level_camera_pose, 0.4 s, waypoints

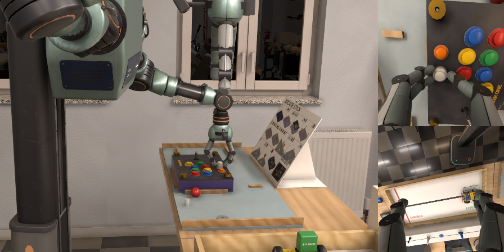R 58 115 827, 0 100 0, 3 0 100, 126, tips 0 -75 146, 12 74 147, -12 74 147. L 127 567 1803, 0 100 -1, -99 0 -12, 23, tips 0 20 145, 12 -20 146, -12 -20 146. Base. Camera 649, 1 23 97, 100 -2 0
R515529457500600500503500600126t500500500i500500500m500500500 L532642701500600499401500488023t500500500i500500500m500500500 B500500500

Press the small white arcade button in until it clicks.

L538637702516599502402516488039t500508500i500492500m500493500
